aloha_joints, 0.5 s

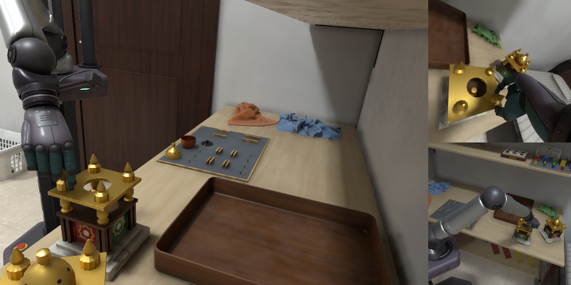R joints 26 50 28 84 -45 16 25, 692 -60 174, 0 1 -100, 100 0 0, 14, tips 6 28 124, 24 67 126, 7 45 70, -10 41 62, -22 40 56. Torso joints 735. Camera 1263 -113 472, -77 52 -37, 53 84 8
[0.462, 0.875, 0.481, 1.464, -0.781, 0.283, 0.431, 0.14, 0.006, 0.028, 0.124, 0.024, 0.067, 0.126, 0.007, 0.045, 0.070, -0.010, 0.041, 0.062, -0.022, 0.040, 0.056, 0.735]

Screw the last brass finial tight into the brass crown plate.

[0.462, 0.875, 0.481, 1.463, -0.781, 0.283, 0.431, 0.00, 0.010, 0.047, 0.122, 0.023, 0.048, 0.121, 0.007, 0.045, 0.069, -0.010, 0.041, 0.063, -0.021, 0.041, 0.055, 0.735]
